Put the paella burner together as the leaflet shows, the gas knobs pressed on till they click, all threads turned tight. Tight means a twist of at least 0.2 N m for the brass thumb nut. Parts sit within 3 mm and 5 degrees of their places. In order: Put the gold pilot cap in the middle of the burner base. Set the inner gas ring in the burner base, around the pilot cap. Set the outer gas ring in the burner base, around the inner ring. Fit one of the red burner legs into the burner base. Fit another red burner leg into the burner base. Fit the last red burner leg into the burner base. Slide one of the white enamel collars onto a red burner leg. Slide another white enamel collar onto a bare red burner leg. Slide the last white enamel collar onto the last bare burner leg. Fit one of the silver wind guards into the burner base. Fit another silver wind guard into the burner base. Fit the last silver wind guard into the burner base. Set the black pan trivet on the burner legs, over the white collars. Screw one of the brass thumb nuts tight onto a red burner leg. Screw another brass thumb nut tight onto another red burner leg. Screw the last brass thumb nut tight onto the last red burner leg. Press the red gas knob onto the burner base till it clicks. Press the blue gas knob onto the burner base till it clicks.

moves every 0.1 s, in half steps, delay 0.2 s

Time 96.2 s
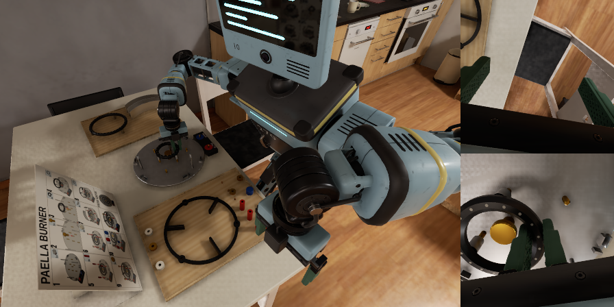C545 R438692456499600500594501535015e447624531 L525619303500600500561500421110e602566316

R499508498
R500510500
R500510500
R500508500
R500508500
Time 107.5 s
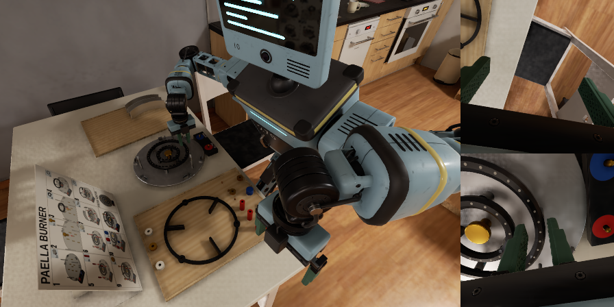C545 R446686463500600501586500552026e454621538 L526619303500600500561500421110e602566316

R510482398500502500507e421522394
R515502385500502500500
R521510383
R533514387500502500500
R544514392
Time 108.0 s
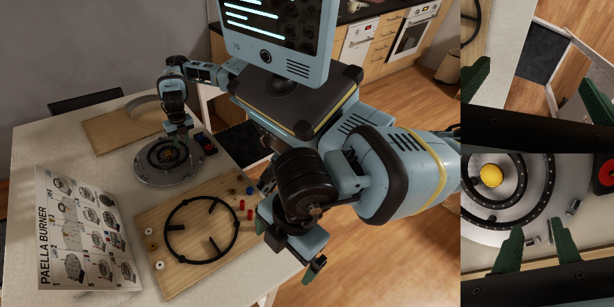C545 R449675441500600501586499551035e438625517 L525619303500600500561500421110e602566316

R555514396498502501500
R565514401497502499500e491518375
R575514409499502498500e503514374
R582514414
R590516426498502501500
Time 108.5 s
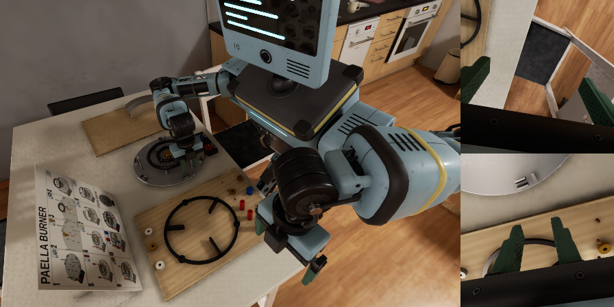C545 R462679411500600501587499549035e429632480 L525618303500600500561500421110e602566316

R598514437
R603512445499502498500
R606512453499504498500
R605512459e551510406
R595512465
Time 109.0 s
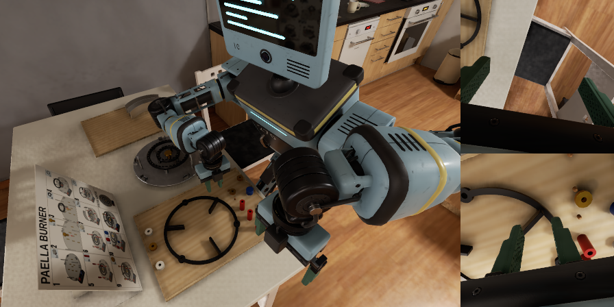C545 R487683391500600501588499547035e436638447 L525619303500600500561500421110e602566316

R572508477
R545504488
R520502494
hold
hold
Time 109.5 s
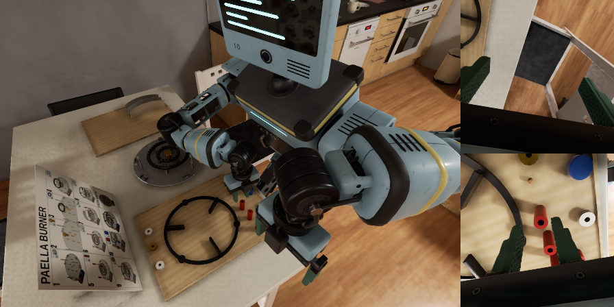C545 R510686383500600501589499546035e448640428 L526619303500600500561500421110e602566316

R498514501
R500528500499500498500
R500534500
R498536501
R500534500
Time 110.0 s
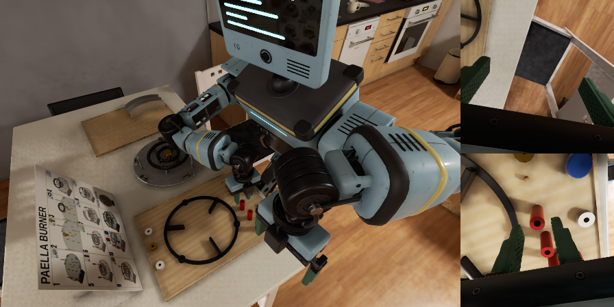C545 R510689382501600501589499546035e449642428 L526619303500600500561500421110e602566316

R500528500
R500516500
hold
hold
R500500500500500500465
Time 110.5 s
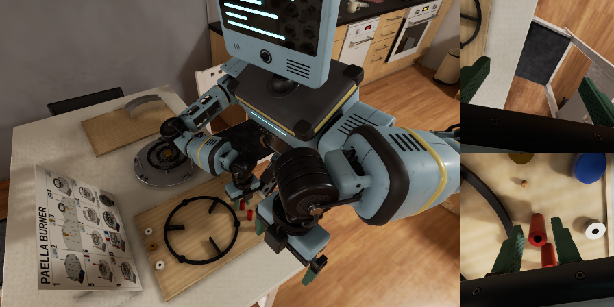C545 R510697383501600501589499546035e449647430 L525619303500600500561500421110e602566316

hold
hold
hold
hold
hold
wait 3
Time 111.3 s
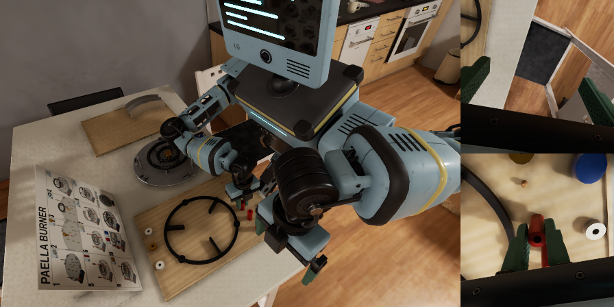C545 R510697383501600501589499546020e449647430 L525619303500600500561500421110e602566316

hold
R500482500
R497460499
R486444505
R471438515
R442450528
R415466539
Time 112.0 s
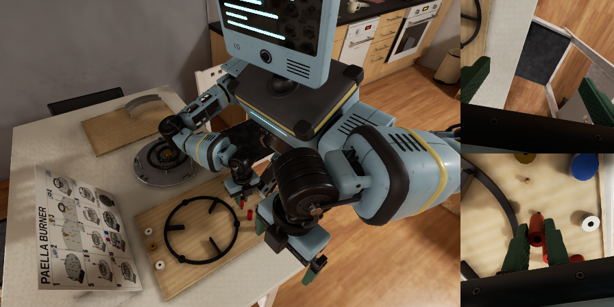C545 R509689383501600500589499546019e448643430 L526619303500600500561500421110e602566316

R400480545e445476592
R397486548
R397486548
R395488549
R395488549
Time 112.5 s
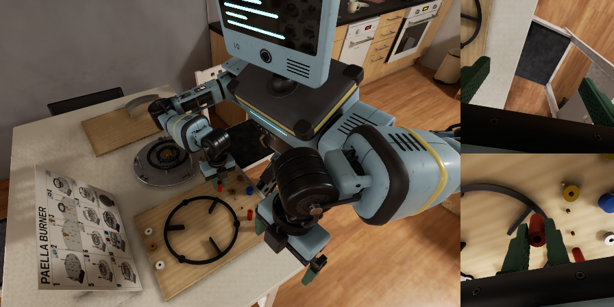C545 R486680394502600500589499546019e435636450 L525618303500600500561501421110e602566316

R395488549
R397488548
R397488548e497478587
R397488548e502478579
R395488549e506482571
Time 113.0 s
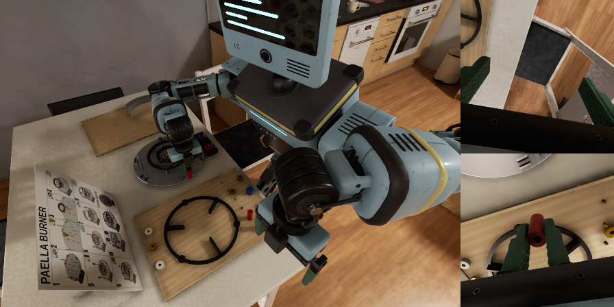C545 R457677408502600500589499546019e429632479 L525619303500600500561501421110e602566316

R395488549
R397486548
R397486548
R397488548499502503500
R401488547
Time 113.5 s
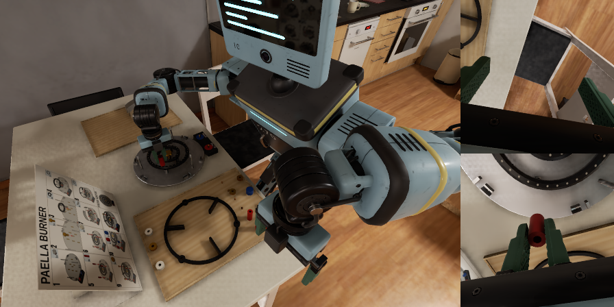C545 R428674422502600500589498546019e431628498 L525618303500600500561501421110e602566316

R408490542
R433500530e502490510
R463510516
R483508507
hold
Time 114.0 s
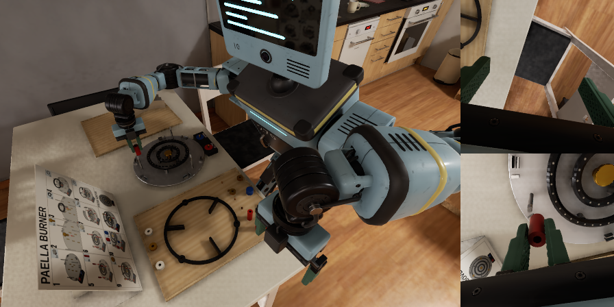C545 R403671434501600499589499546019e433625504 L525619303500600500561500421110e602566316

hold
hold
R502502499
R503506498
R503508498502500499500
R502510499
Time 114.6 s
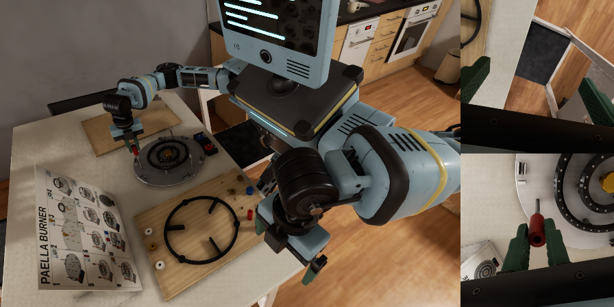C545 R401673435501600500589500546019e433626505 L525618303500600500561500421110e602566316

R501510497
R500510500
R500510500
R500510500
R500510500
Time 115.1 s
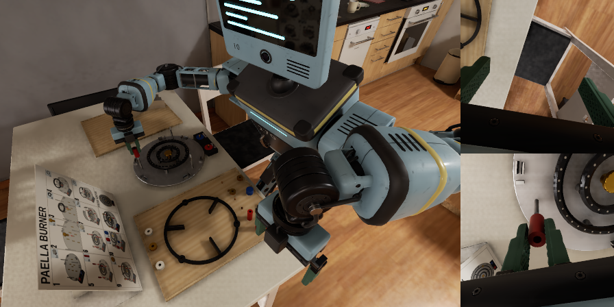C545 R401675435501600500589499546019e433627504 L525619303500600500561500421110e602566316

R500510500
R500510500
R500510500
R502510499
R502510499
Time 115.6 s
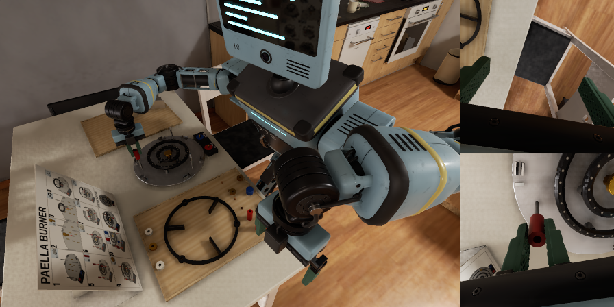C545 R401678435501600500589499545019e433628504 L525619303500600500561500421110e602566316

R500508500
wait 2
R500506500
R498502501
hold
R500502500
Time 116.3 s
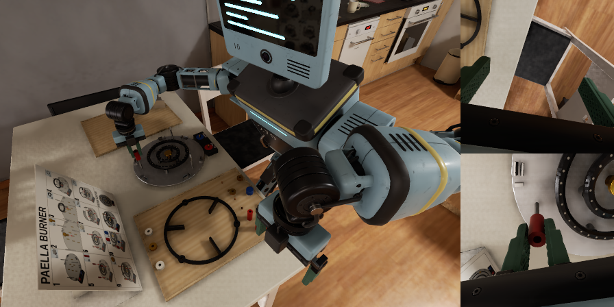C545 R401680435501600500589499545019e433628504 L526619303500600500561500421110e602566316

hold
R503498501
R501498502
hold
hold
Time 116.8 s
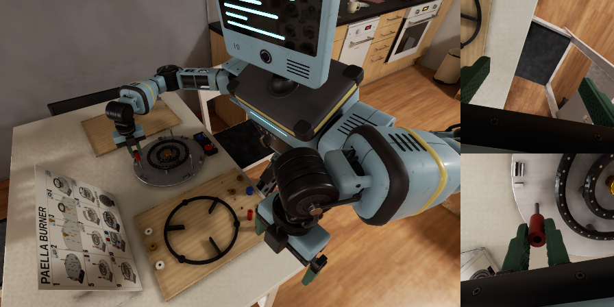C545 R401680435501600500589499545019e433628504 L525619303500600500561500421110e602566316

R498500501
hold
R500500500
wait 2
R502500499
R502504499
R500506500498500501500
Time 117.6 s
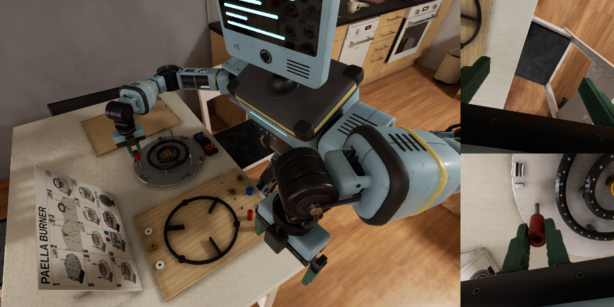C545 R401680435501600500589499545019e433628504 L525619303500600500561500421110e602566316

hold
hold
hold
R500514500
R500532500
R500544500
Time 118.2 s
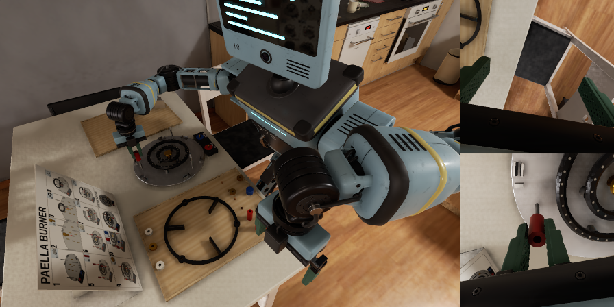C545 R401681435500600500589500545019e433629505 L525619303500600500561500421110e602566316

R500546500
R500544500502500499500
R500538500
R500526500
R500514500
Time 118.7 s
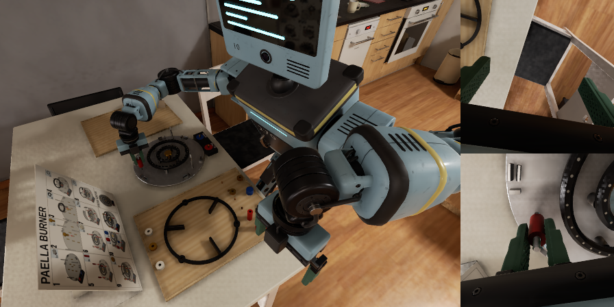C545 R401692435501600500589499545019e434633504 L525619303500600500561500421110e602566316

R500506500
hold
hold
R500500500500500500511
hold
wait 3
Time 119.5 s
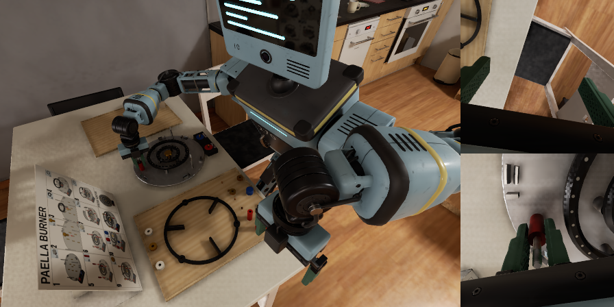C545 R401696435501600501589499545019e434634504 L525619303500600500561500421110e602566316

hold
hold
hold
R500488500
R500468500
R500444500e498474504
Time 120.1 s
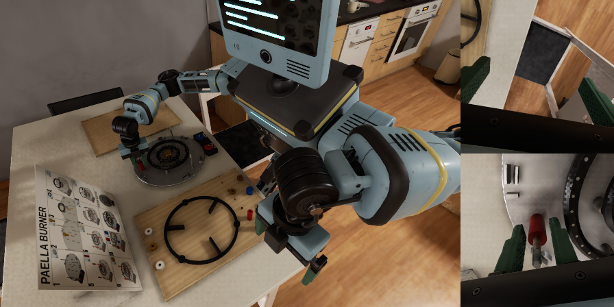C545 R401696435501600501589499545030e434634504 L525619303500600500561500421110e602566316

R502426499
R514420493
R536424482
R560444468
R587478454
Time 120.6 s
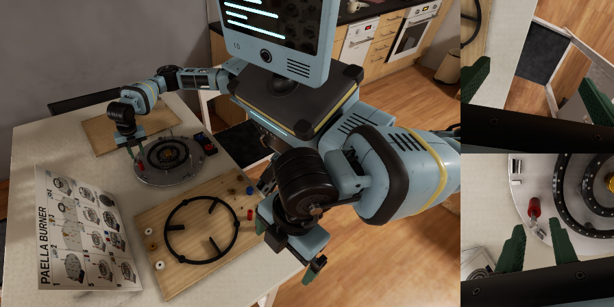C545 R403678434501600500589499545030e433628504 L525619303500600500561500421110e602566316

R602502446e491502470
R605512444
R607514443499500498503
R608514445
R608514445
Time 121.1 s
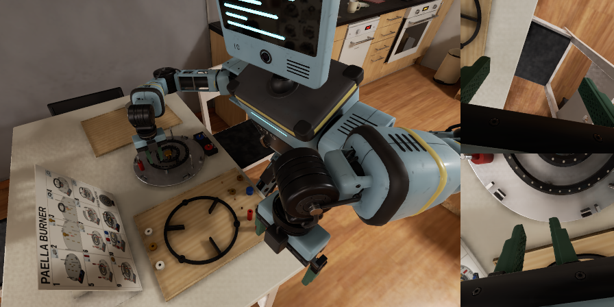C545 R429674420501600501589499545030e431628497 L526619303500600500561500421110e602566316

R607514443e496512420
R607514443
R605512444
R606514446
R605514444
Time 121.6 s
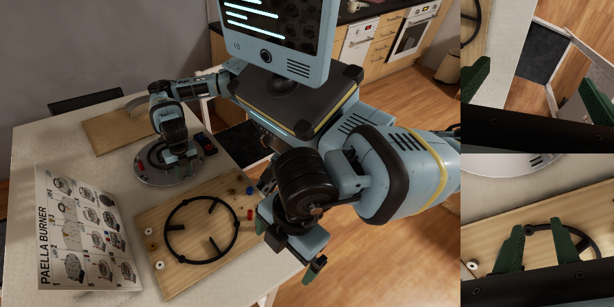C545 R458678403501600500589499545033e429632477 L525618303500600500561500421110e602566316

R607512443
R607512443e538510393
R606514446500500500503
R606514446
R605512444
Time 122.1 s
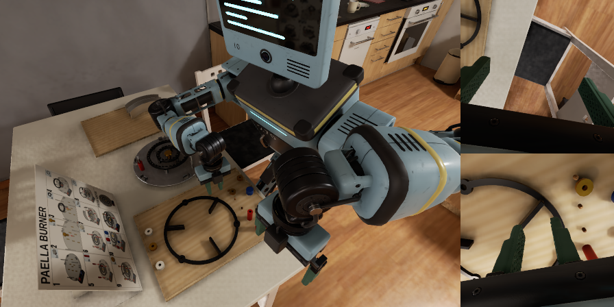C545 R488682387501600501589499545033e436637447 L525619303500600500561500421110e602566316

R600512448
R584510456
R560508468
R533504482
R513500494
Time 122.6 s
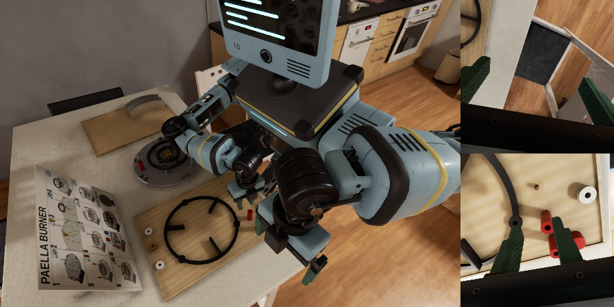C545 R514685373501600501589499545036e453640422 L526619303500600500561500421110e602566316

R502500499
hold
R500500500
R500508500
R500522500498500501500
R498534501
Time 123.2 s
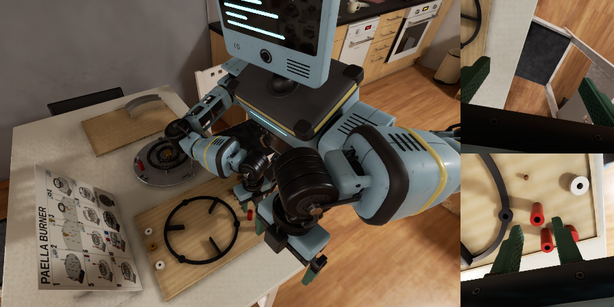C545 R517686372501600501589499545036e457641419 L525619303500600500561500421110e602566316

R498538501
R500536500
R500532500
R500524500e498504504
hold
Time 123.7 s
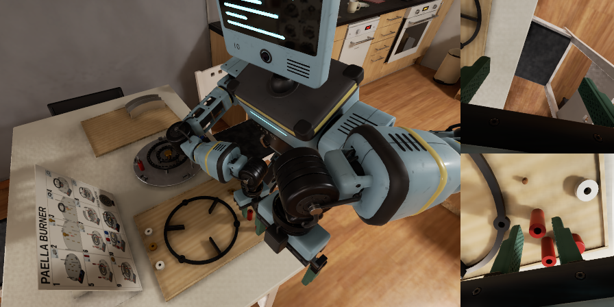C545 R517694372500600500589500545036e457645420 L525619303500600500561500421110e602566316

hold
R500500500
R500500500500500500464
hold
hold
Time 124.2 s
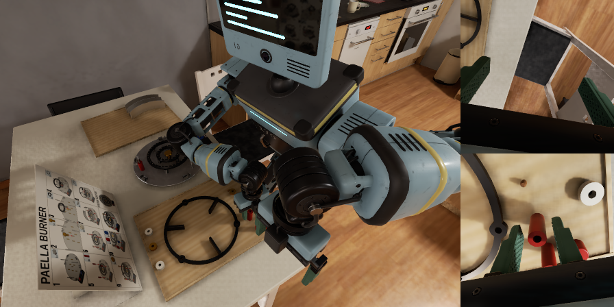C545 R517697372500600500589500545036e457645420 L525619303500600500561500421110e602566316

hold
hold
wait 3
R500480500
R497456502
R488440514
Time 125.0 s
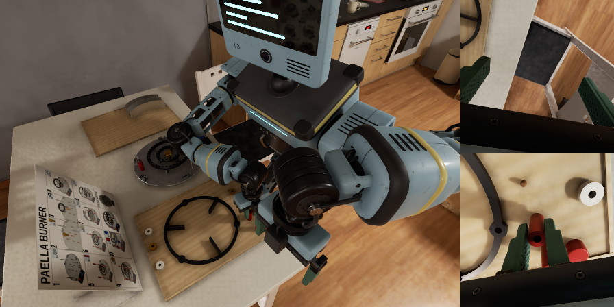C545 R517697372500600500589500545019e457645420 L525619303500600500561500421110e602566316

R473434528
R451448551e444450542
R428466572e427450570
R419476583e426472593
R417480587e432484606
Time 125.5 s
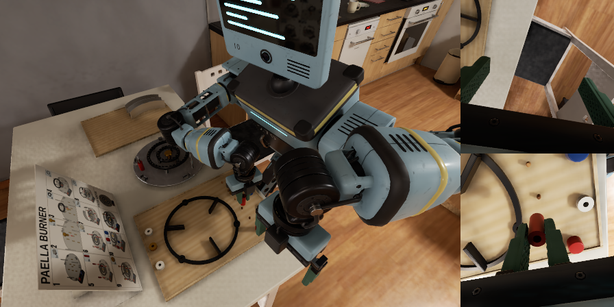C545 R508682380500600500589500545019e450637425 L526619303500600500561501421110e602566316

R415484588
R415484588
R415484588
R415484588500498500500
R415482588
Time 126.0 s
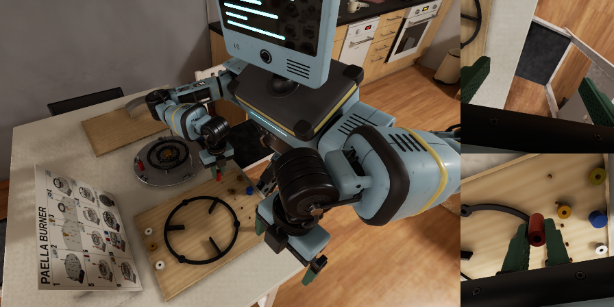C545 R486676405501600500589500545019e432631455 L525619303500600500561501421110e602566316

R417482587e501476645
R418484586e516474642
R423486578e526480628
R443498559e526488589
R466506536501500502500
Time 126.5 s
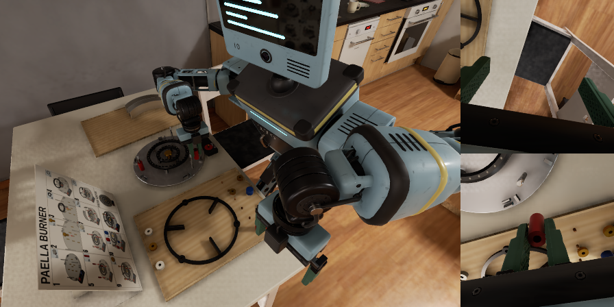C545 R463671429501600499589500546019e430626496 L525618303500600500561501421110e602566316

R485506513
R497502502
R500500500
hold
hold
R500504500
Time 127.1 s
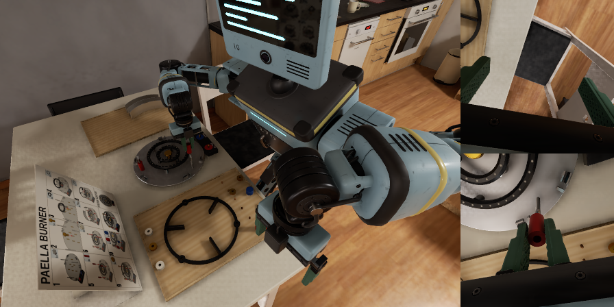C545 R456672436500600499589500546019e435625510 L525618303500600500561500421110e602566316

R502510499502500499500
R503512501
R500510500
R500510500
R500510500
R500510500
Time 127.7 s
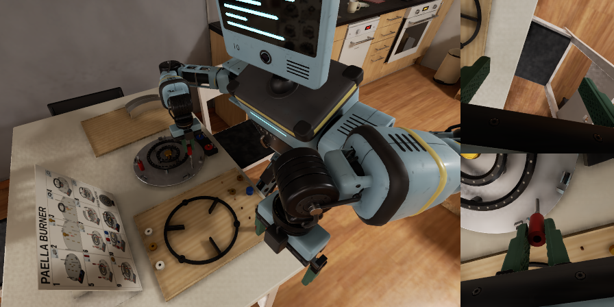C545 R457674436501600500589499546019e435626509 L525619303500600500561500421110e602566316

R500510500
R500510500
R500510500
R500510500
R500510500
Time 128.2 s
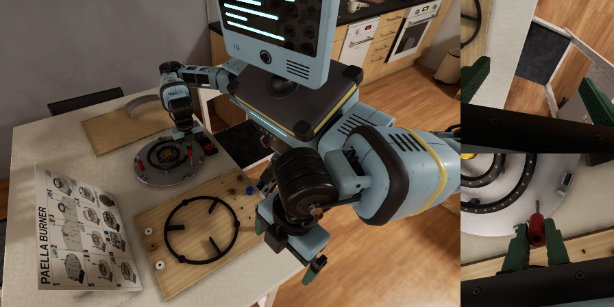C545 R457677436501600500589499546019e435627510 L525619303500600500561500421110e602566316

R500510500
R500510500
hold
hold
hold
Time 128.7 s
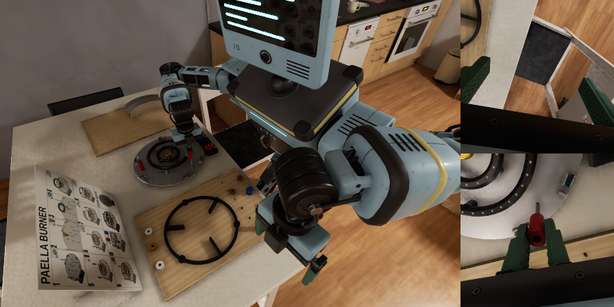C545 R457680436501600500589499546019e435628510 L525619303500600500561500421110e602566316

R500514500
R500532500
R500544500
R501546502
R501544502
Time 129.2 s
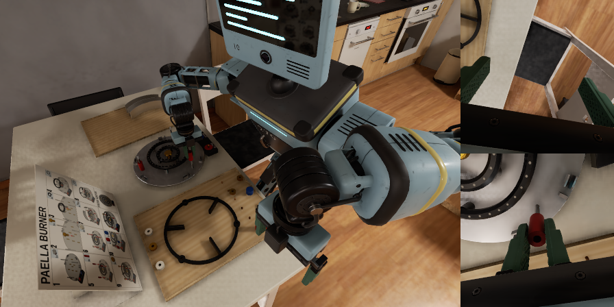C545 R457684436501600500589499546019e435630510 L526618303500600500561500421110e602566316

R500538500
R500526500
R502514499499500498500
hold
hold
